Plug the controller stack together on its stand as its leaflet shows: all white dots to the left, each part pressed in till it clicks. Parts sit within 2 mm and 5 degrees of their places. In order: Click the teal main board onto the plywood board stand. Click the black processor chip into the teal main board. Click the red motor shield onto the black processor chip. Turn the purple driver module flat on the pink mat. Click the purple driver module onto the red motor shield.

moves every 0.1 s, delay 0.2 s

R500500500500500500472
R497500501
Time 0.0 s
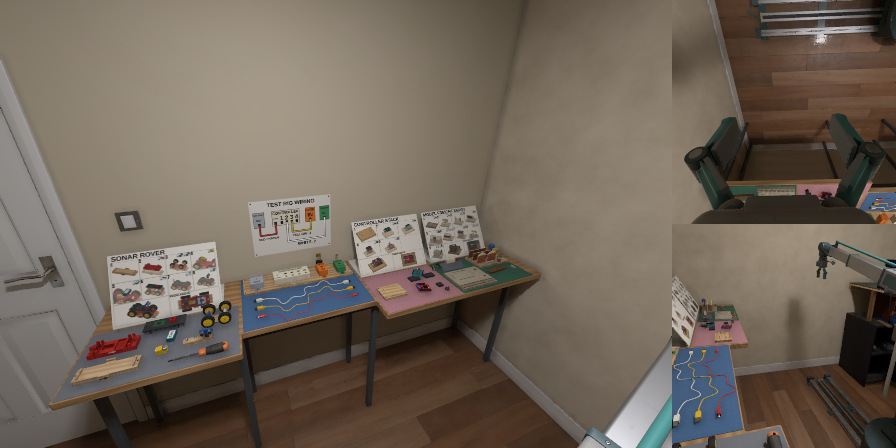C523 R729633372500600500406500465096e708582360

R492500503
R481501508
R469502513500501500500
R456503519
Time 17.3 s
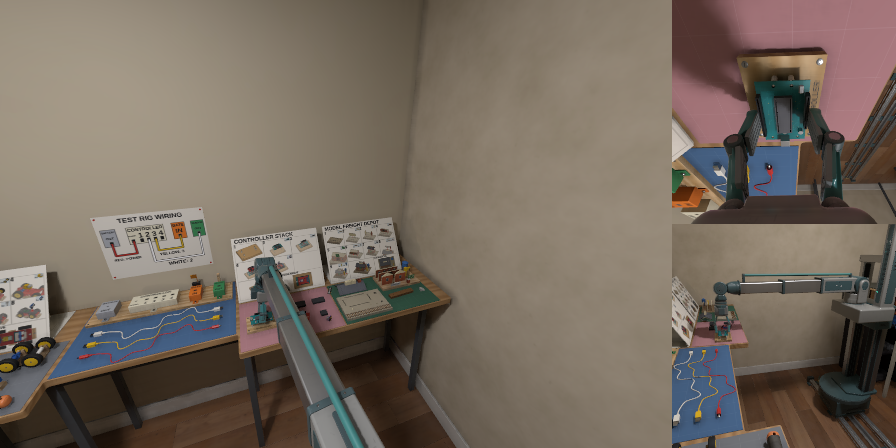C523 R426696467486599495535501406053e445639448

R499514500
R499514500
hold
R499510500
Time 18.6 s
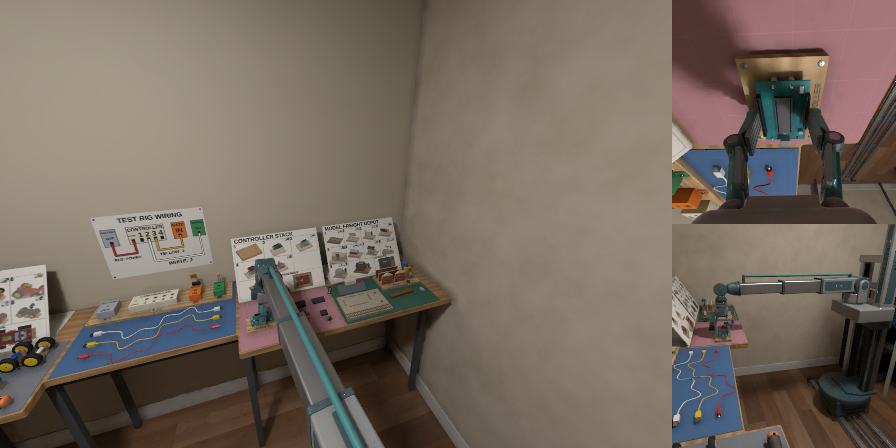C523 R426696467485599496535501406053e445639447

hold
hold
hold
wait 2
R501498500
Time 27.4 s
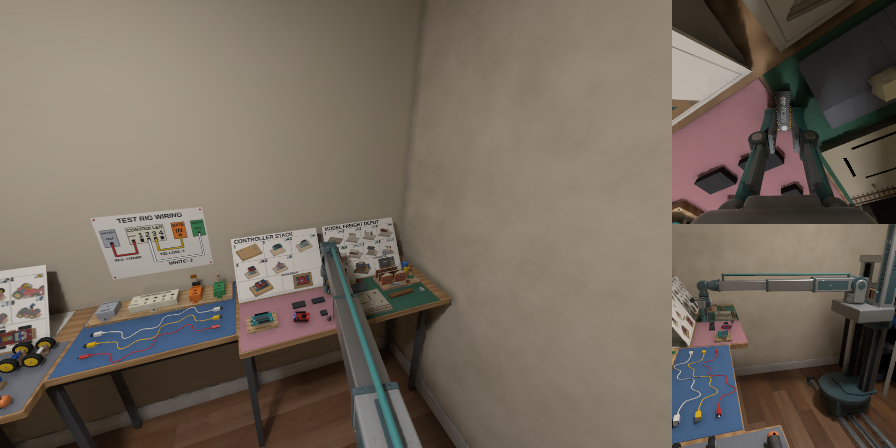C523 R493702521499600505599502484015e498644493

hold
hold
R500495500
R498491498500501500500
R489488492500504500500
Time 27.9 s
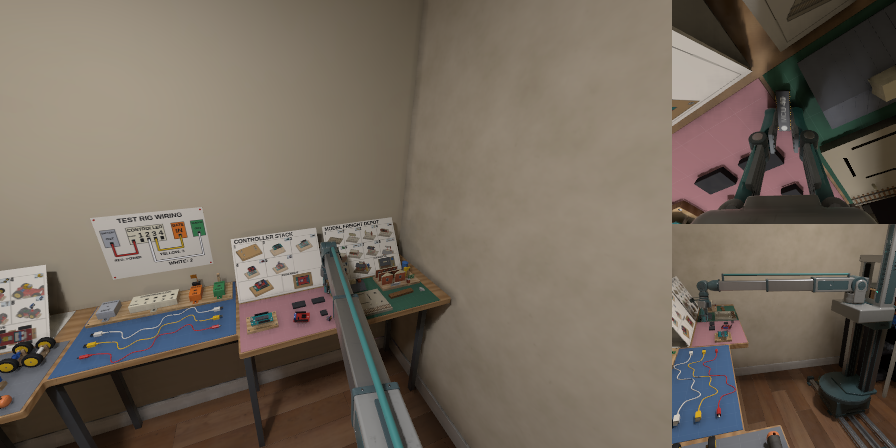C523 R493701521499600505599502484015e498644493

R478489483500509500500
R465490474500515500500
R457491467500519500500
R452491463500521500500
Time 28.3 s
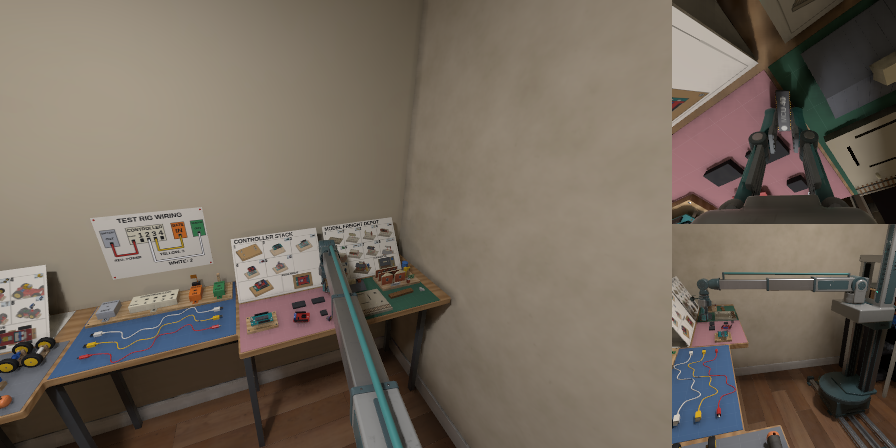C523 R487698516499600505597502476015e492640489

R449492461499522500500
R449492461499522500500
R449492461499523500500
R448492461500523500500
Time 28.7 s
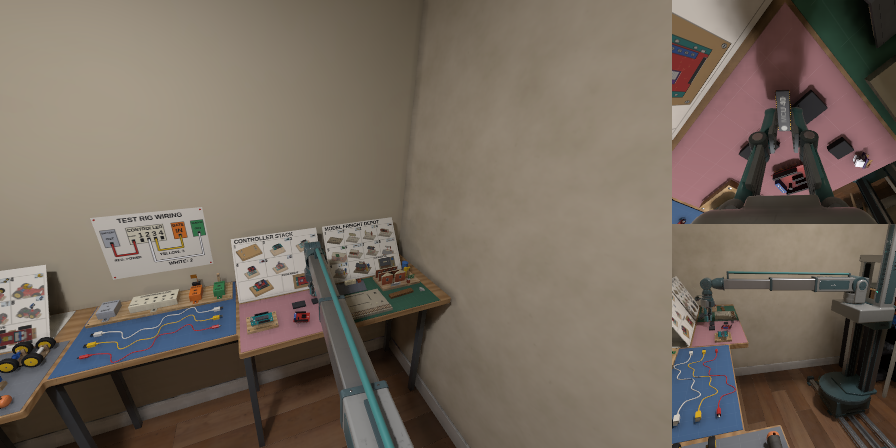C523 R470695503501600505587501452015e476638476

R448492461500523500500
R449492461500522500500
R449492460500522501500
R449492460500522501500
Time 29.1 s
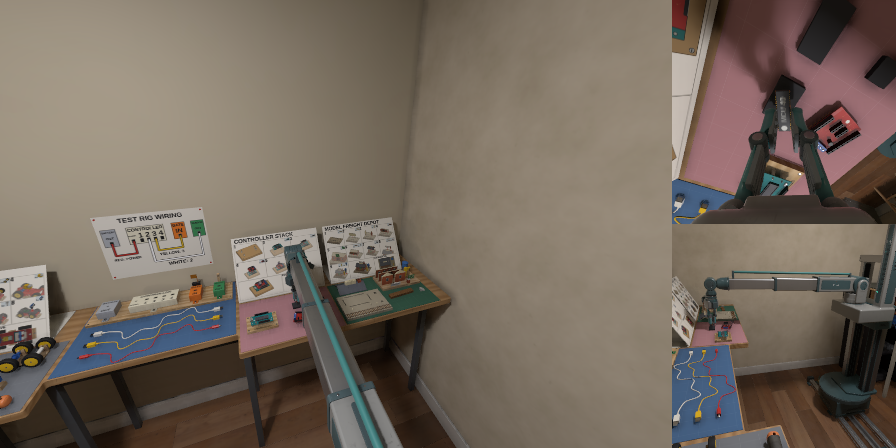C523 R455692491502600504573501432015e460635464

R448492461500522500500
R448492461500522500500
R451493463500522500500
R461500470501518500500
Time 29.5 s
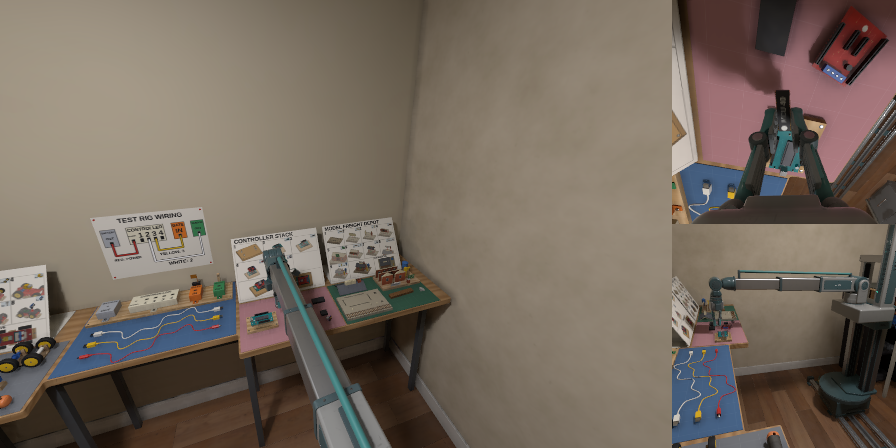C523 R437690477503600504553502415015e444633451

R473509479500512500500
R485515489500506500500
R493515495
R498510498
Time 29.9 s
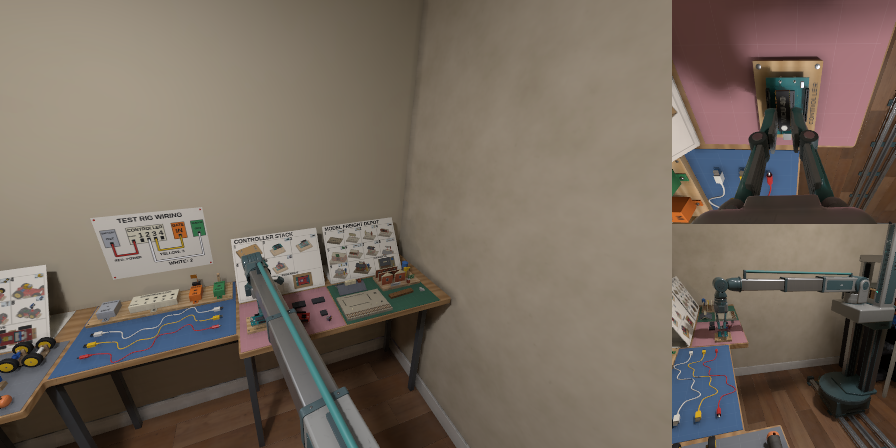C523 R425690467504600504536502407015e434634443

hold
R500502500
hold
hold
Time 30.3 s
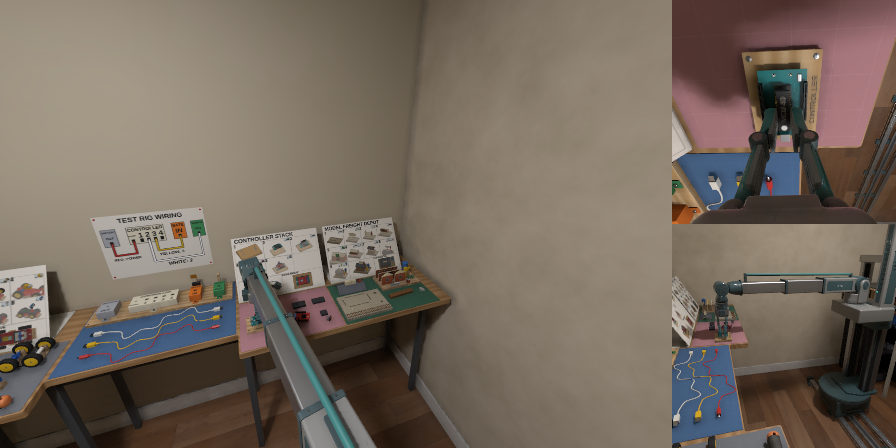C523 R423693466504600504534502406015e434636443

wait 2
R500501500
R500503500500500499500
R500504500
R500505500
hold
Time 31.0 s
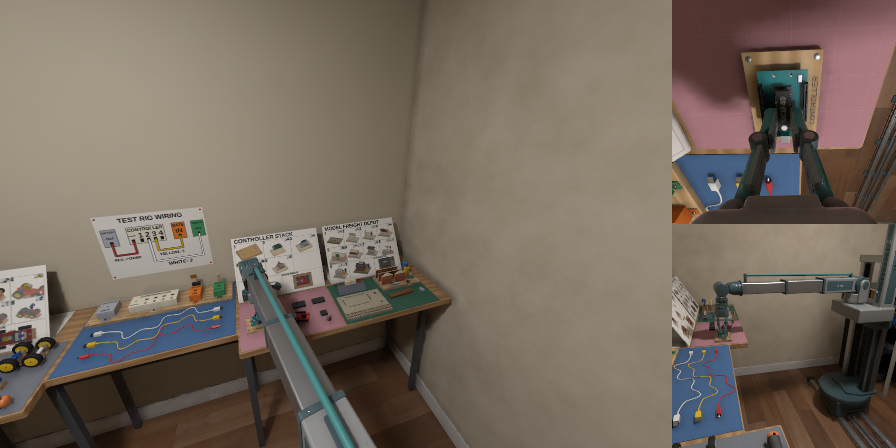C523 R423694467505600504535502406015e433637443

hold
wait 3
R500505500
R500508500
R500512500
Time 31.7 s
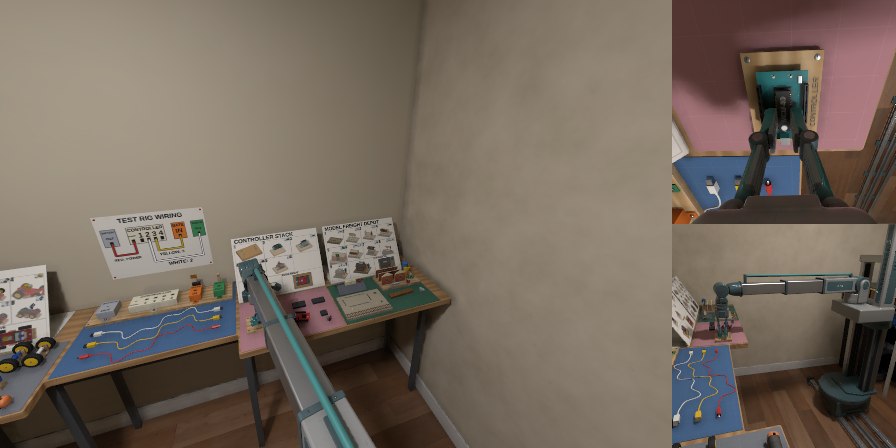C523 R423695467505600504535502406015e433638443

R500515500
R500516500
R500515500
R500511500
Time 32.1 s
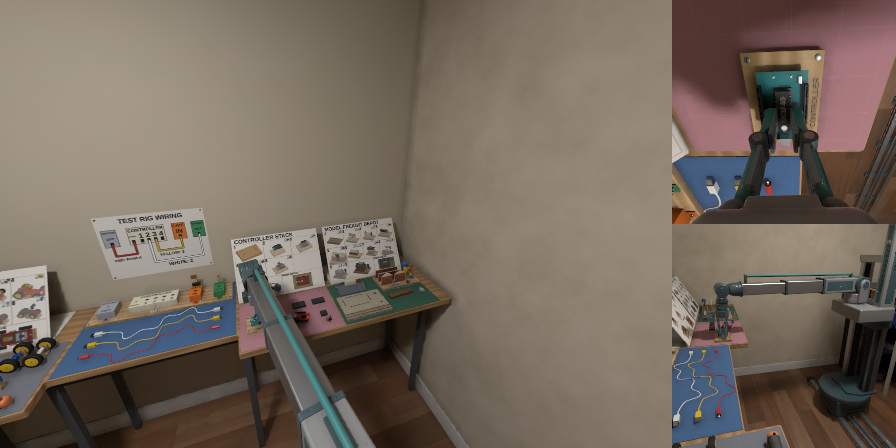C523 R423695467503600504535503406015e433639444

R500506500
R500502500
R500498500
R500497500
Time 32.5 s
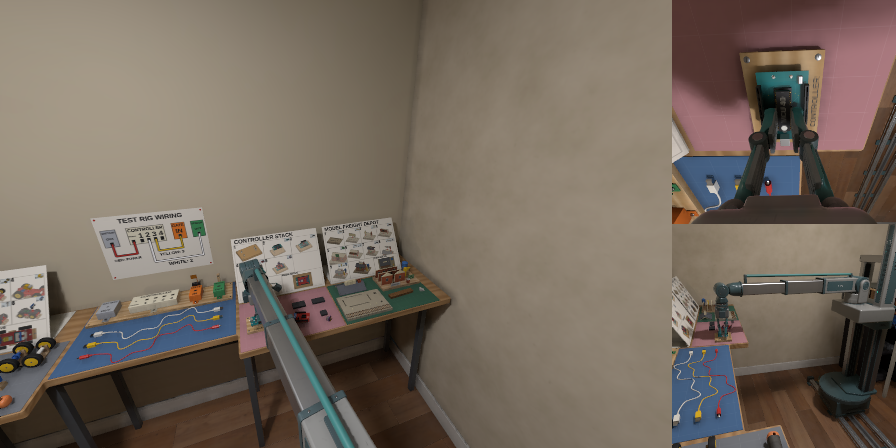C523 R423695467504600504535502406015e434638443

hold
hold
hold
hold
R500498500500500500510
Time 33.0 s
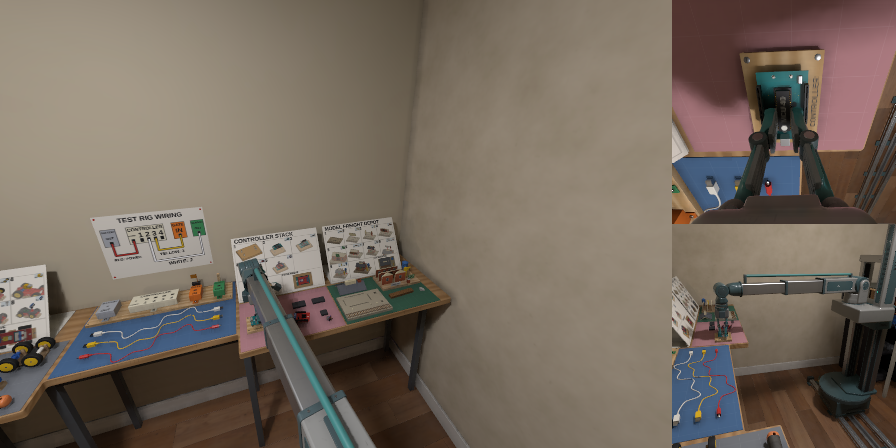C523 R424695466505600504534502406015e433638442

R500498500500500500505
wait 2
R500498500
R499494500
R502488500
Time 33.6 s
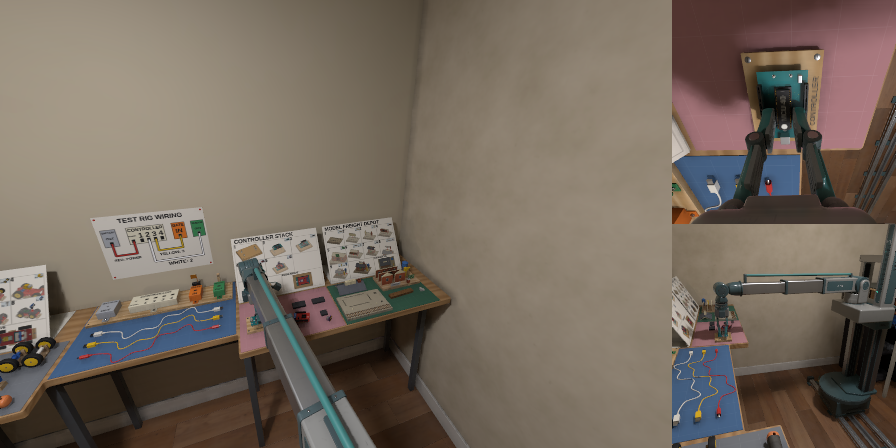C523 R424694467505600504534502406020e433637443

R506483500500502500500
R519485502500504501500
R536492505499507501500
R550500508499510502540
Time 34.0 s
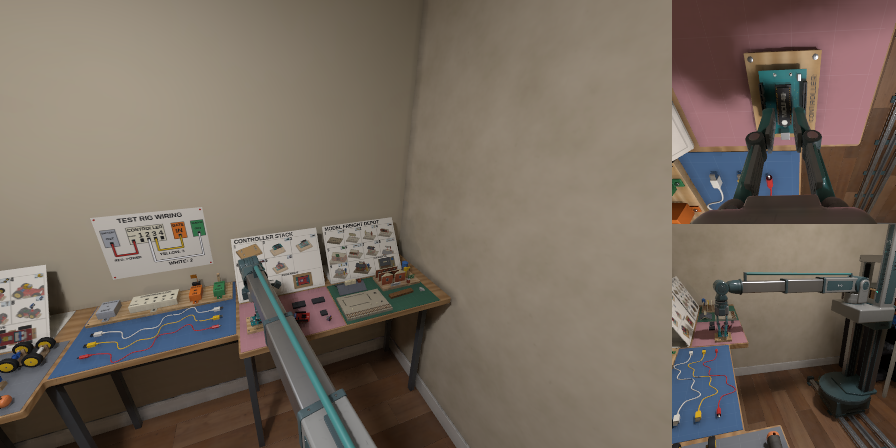C523 R426690467505600504533502406020e435633443

R558505511499511502540
R559507511499512502540
R560507511499512502540
R556507510499511502535
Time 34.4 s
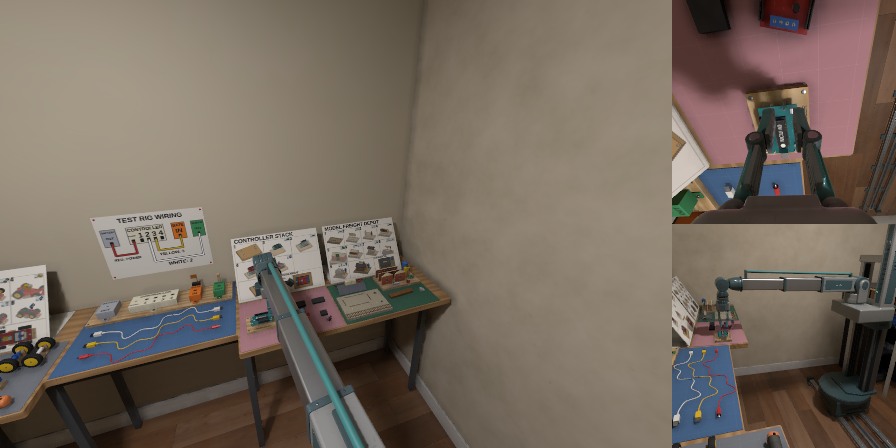C523 R441690470503600502523502403027e452634446

R549506509499509502500
R538505506499507501500
R526503504499505501500
R516502503
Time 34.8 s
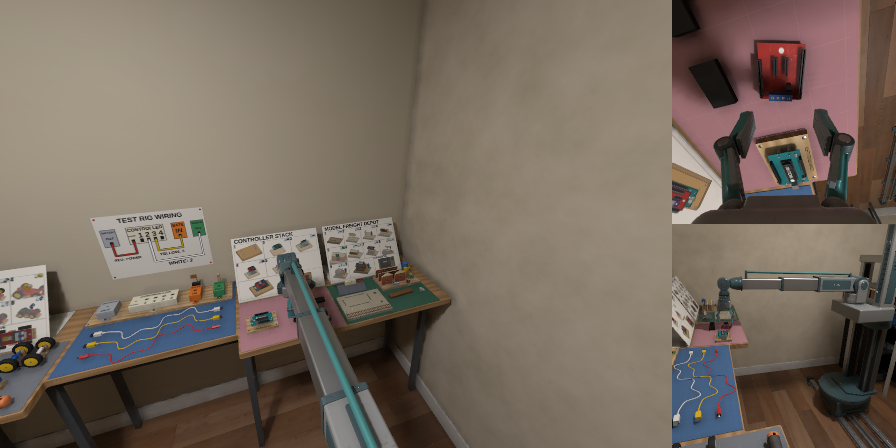C523 R460692473500600501510501401068e469635450

R508501502500502500500
hold
R500500500
hold
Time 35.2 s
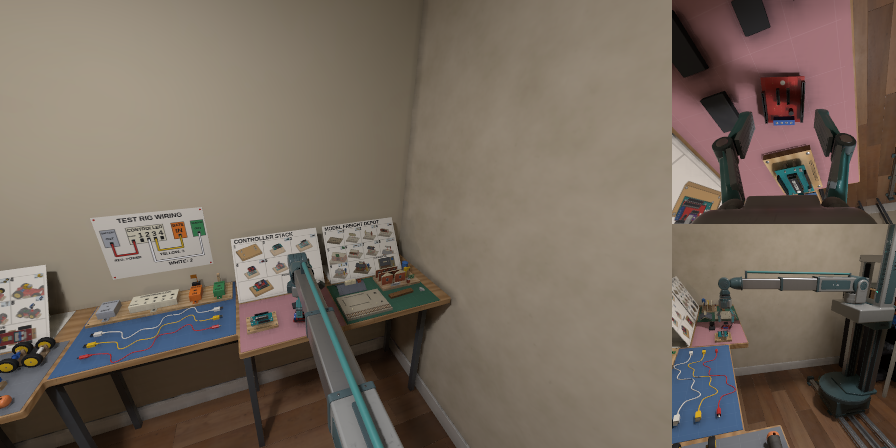C523 R465693474500600500506500400068e473636450

hold
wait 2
R500505500
R500511500
R500519500
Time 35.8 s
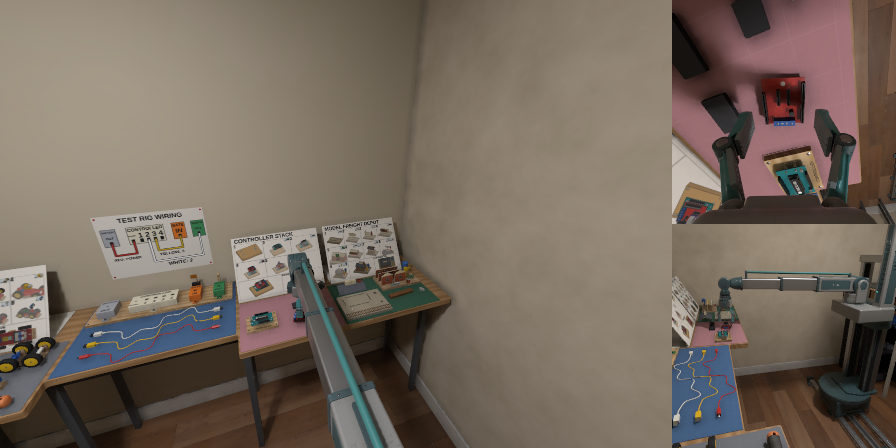C523 R465693474500600500506500400068e473636450

R500522500
R500519500
R500514500
R500508500
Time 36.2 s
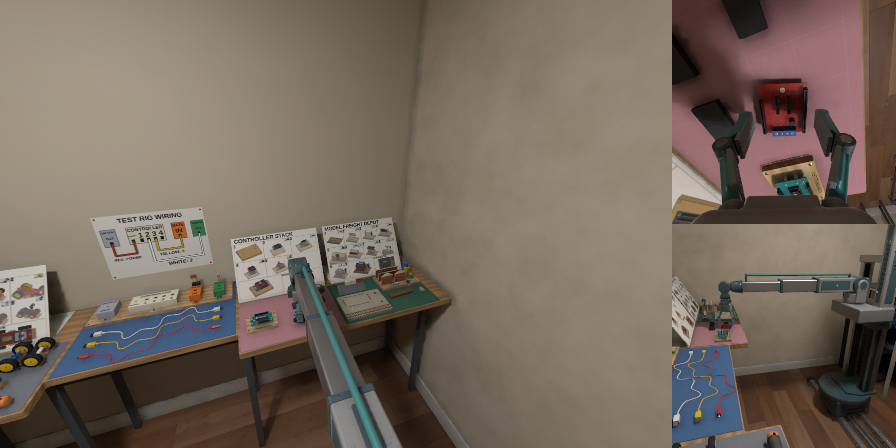C523 R465700474500600500506500400068e473642450

R500504500500500500472
hold
hold
hold
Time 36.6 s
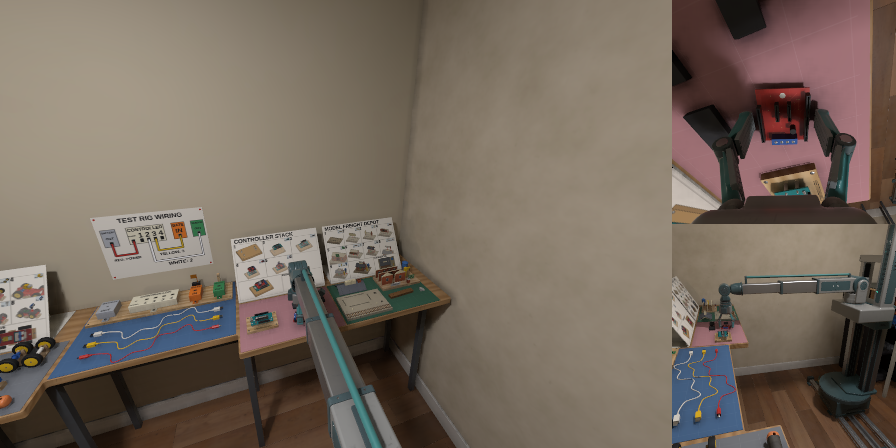C523 R465702474500600500506500400067e473644450

hold
hold
R500499500
R500494500
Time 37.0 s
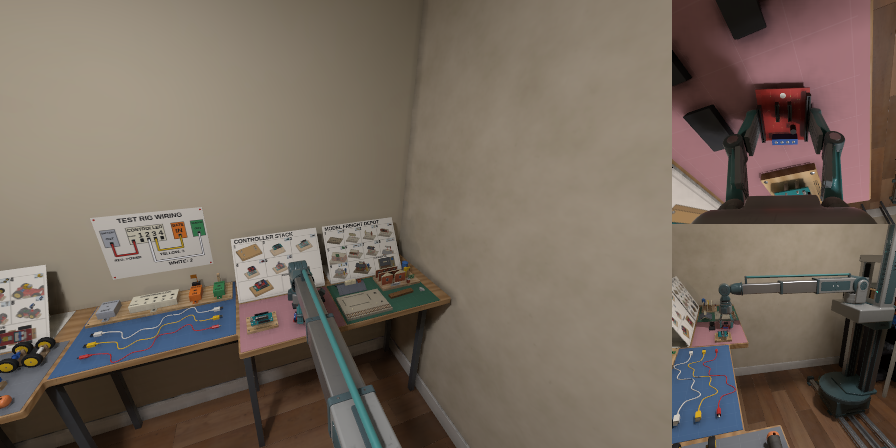C523 R465702474500600500506500400053e473644450

R500488500500501500500
R497483499500506500500
R494481499500513500500
R487484498500526500500
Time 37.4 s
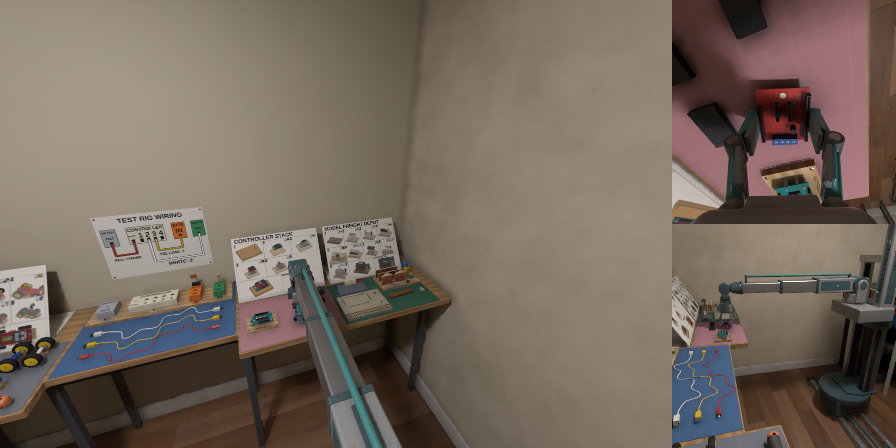C523 R465698474500600500502500400053e473641450

R482488498500537500500
R477492497500548500500
R475494496500553500500
R473494495500556500500
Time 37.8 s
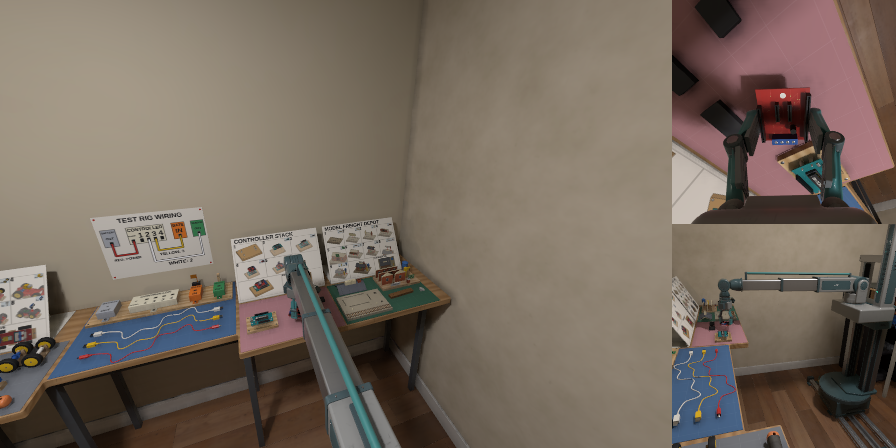C523 R459694473500600500459501409053e468637450

R472494495500557501500
R472494496500558501500
R473494496500558501500
R473494496499557500500
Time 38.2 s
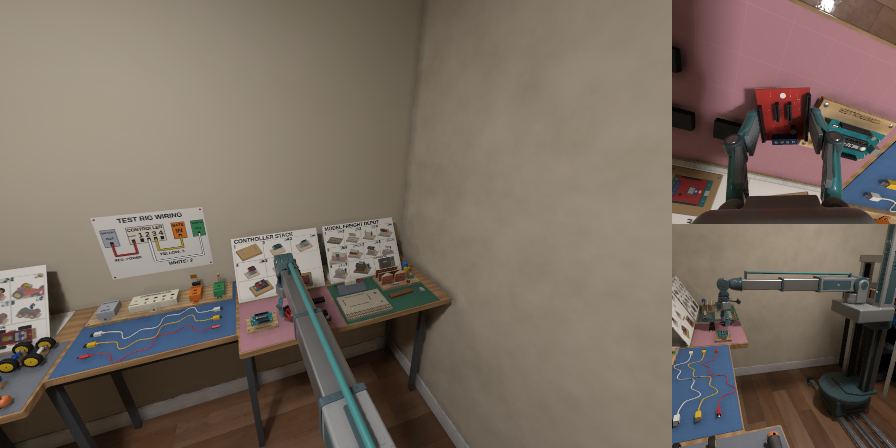C523 R449691472500600500411500455053e460635448

R473493496500557500500
R473493496500557500500
R472493495500558500500
R473493495500558501500
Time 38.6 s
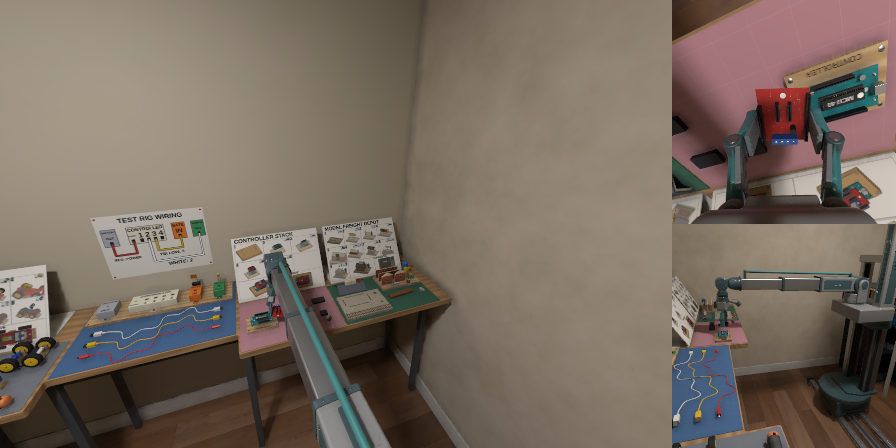C523 R441690470500600500401500513053e451633447

R473494496500557501500
R474494496500555500500
R476495496500550500500
R482502497500540500500
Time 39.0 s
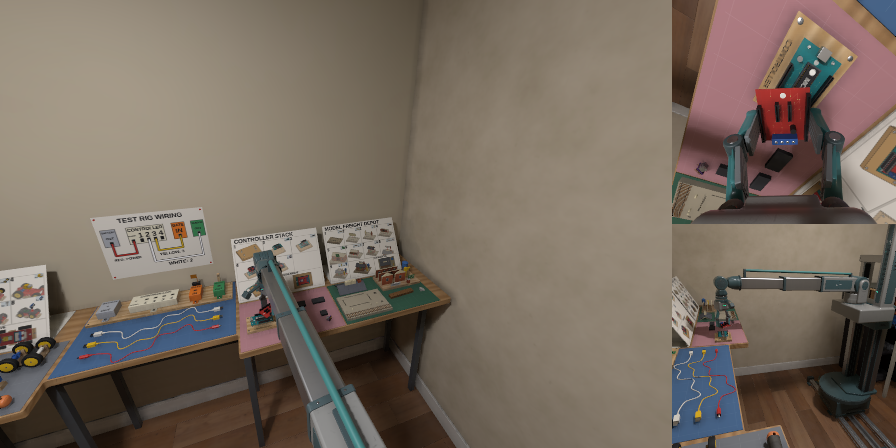C523 R431687469500600500431500572053e443631446

R488510498500528500500
R493516499500515500500
R496516500500507500500
R499511500
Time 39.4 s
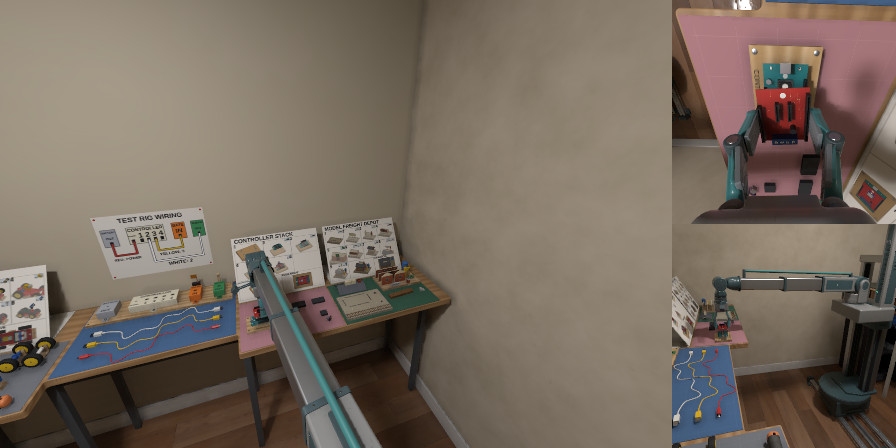C523 R426690468500600500464500593053e438633446

hold
hold
hold
hold
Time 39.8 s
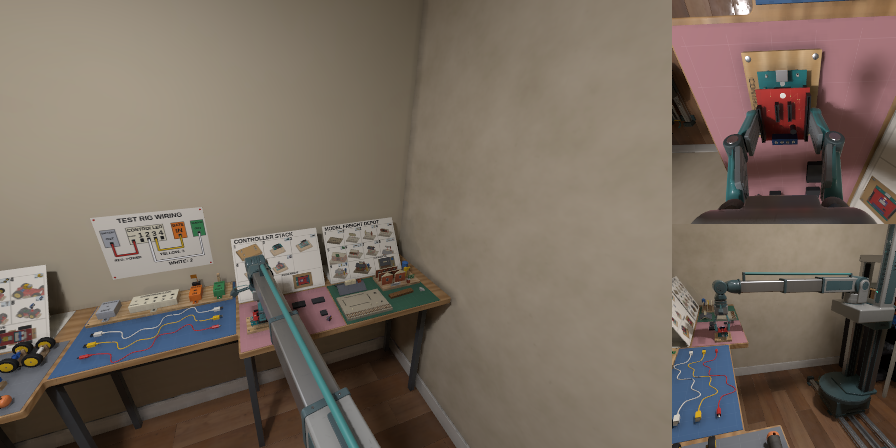C523 R426692468500600500465500594053e438635446

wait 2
R500502500
R499504500499500501500
R499506500
R500508500
R500509500
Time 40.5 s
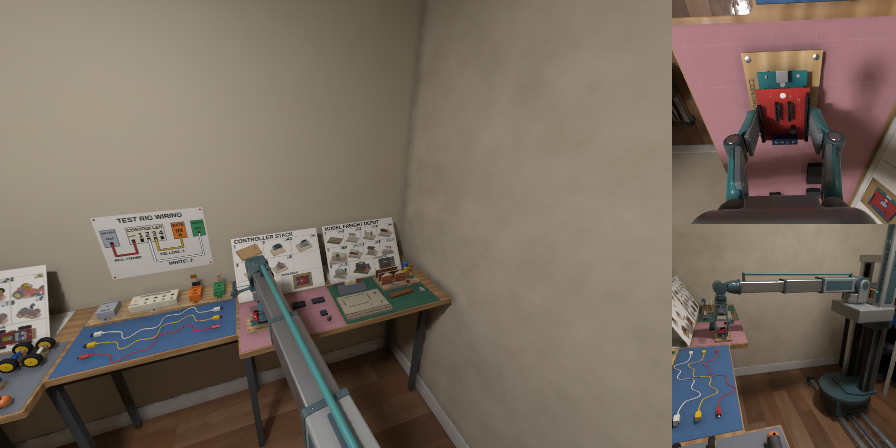C523 R426693468499600499465500594053e438636446

R500511500
R500513500
R500515500
R499515500
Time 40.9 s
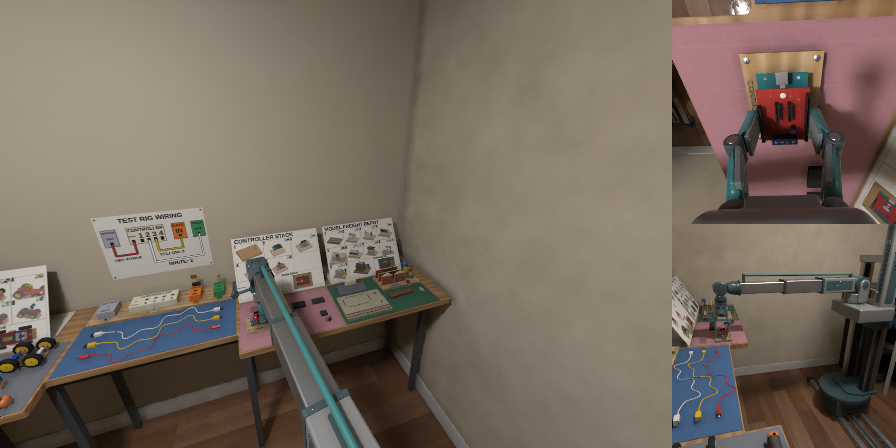C523 R426695468499600500465500594053e438638447

R499514500
R499510500
R499506500
R500501500
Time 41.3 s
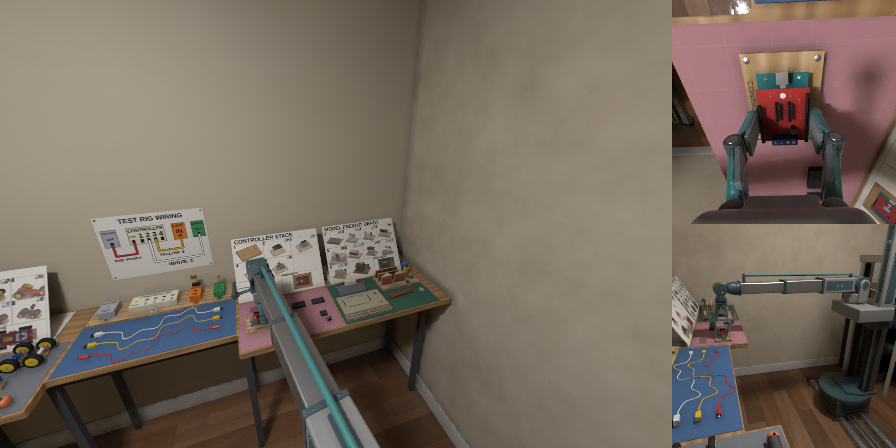C523 R426695468499600500465500594053e438638447

R499497500
hold
hold
hold
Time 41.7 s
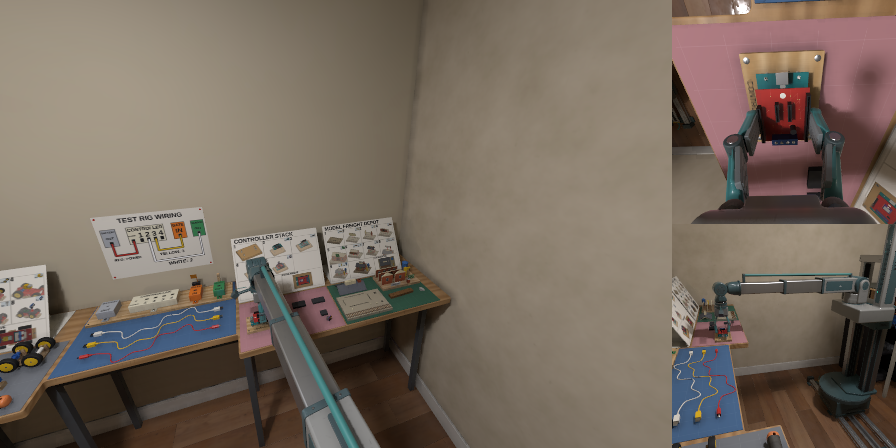C523 R426695467499600500465500594053e438637445

hold
hold
R499497500500500500511
hold
hold
R500497500
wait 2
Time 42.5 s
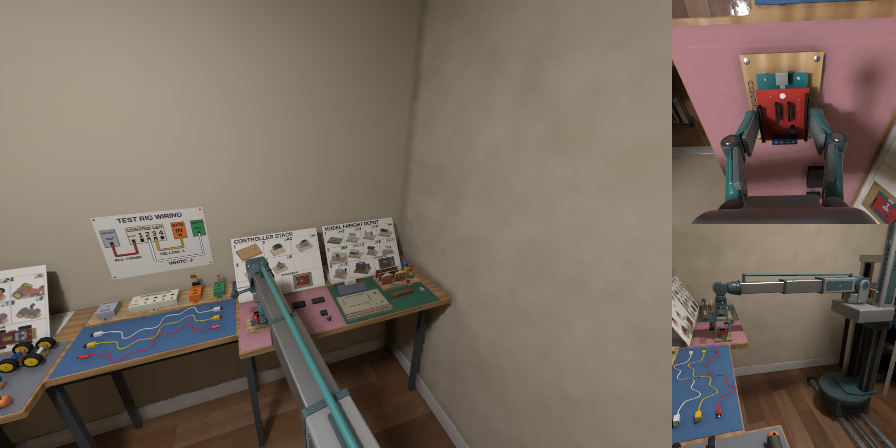C523 R426694468499600500465500594064e438637446

R500497500
R500491500
R505486501499502499500
R515484502499506497500
